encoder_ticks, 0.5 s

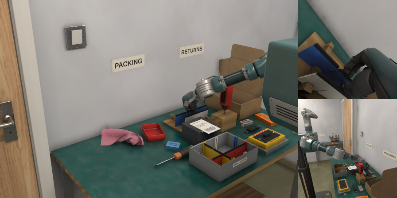R joints 72 27 -104 71 23 -54 69, 703 -151 66, 18 -35 -92, 98 10 16, 12, tips 13 33 124, 21 60 125, 4 61 125, -10 40 66, -21 39 59. Torso joints 762. Base. Camera -396 777 721, 78 -49 -38, -53 -85 0
2868,2356,860,2850,2307,1430,2829,12,13,33,124,21,60,125,4,61,125,-10,40,66,-21,39,59,762,0,0,2048

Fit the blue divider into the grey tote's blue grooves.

2868,2356,860,2851,2306,1430,2829,0,14,41,124,21,52,124,5,52,123,-10,40,66,-21,39,59,762,0,0,2048
